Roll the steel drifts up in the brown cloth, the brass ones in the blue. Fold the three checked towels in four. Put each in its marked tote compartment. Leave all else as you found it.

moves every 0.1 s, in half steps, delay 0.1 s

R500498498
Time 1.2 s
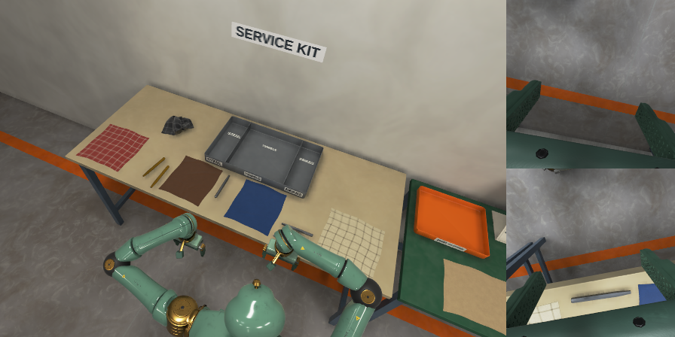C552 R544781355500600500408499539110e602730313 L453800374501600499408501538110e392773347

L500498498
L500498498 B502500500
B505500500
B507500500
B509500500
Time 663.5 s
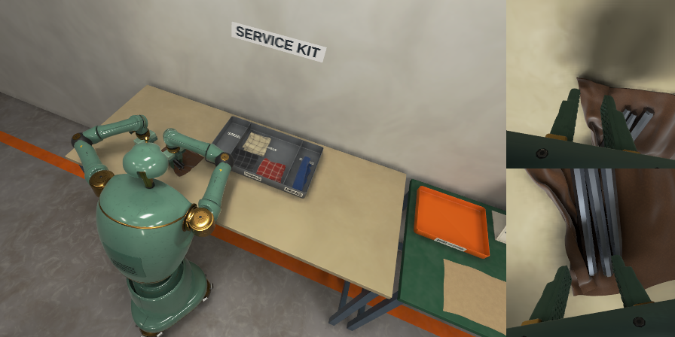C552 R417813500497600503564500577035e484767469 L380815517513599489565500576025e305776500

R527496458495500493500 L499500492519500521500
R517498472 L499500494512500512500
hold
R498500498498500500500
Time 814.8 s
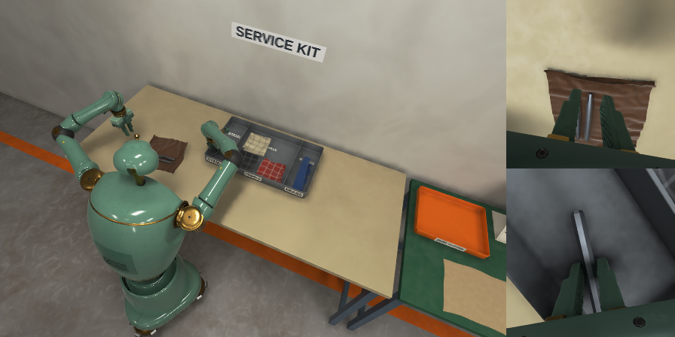C552 R472819532518597516568500427017e494751460 L354787529513599494542500591023e290761497

hold
R500498498500500500493
hold
R500498498500500500493
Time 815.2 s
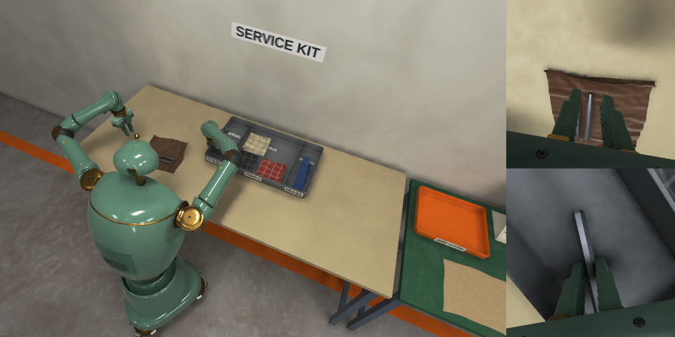C552 R472819532518597516568500427014e494751460 L354787529513599494542500591023e290761497

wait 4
R502488500
R504478501
R504472503
R502472500e494484497
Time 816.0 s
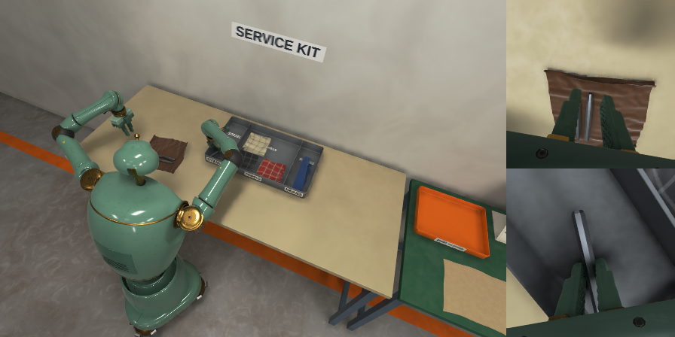C552 R473816533518597516568500427014e494751460 L354787529513599494542500591023e290761497

R502482500e494486497
hold
hold
hold
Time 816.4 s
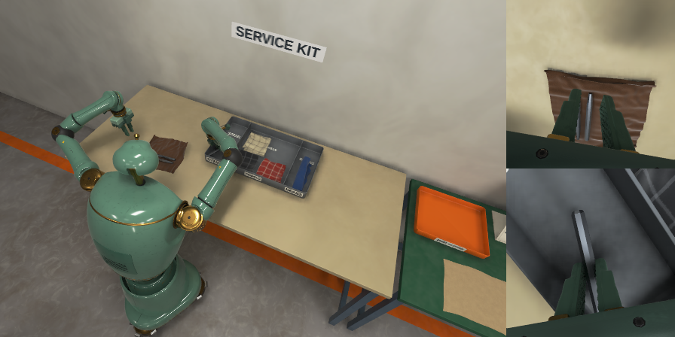C552 R473813533518597516568500427014e493748460 L354787529513599494542500591023e290761497

hold
R498496498
R498496498
R498496498
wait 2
R500478500
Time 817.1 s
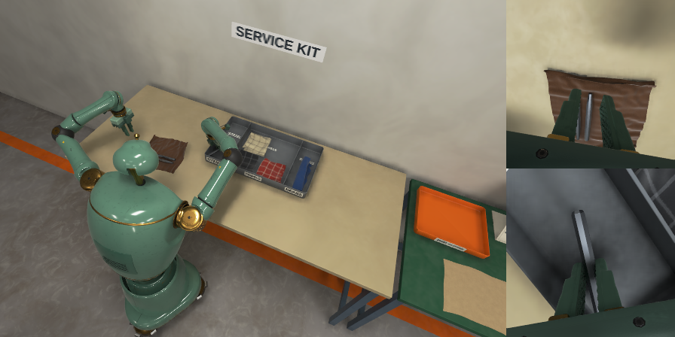C552 R473813533518597516568500427014e493748460 L354787529513599494542500591023e290761497

R500458500
R500450500
R502452500
R502454500
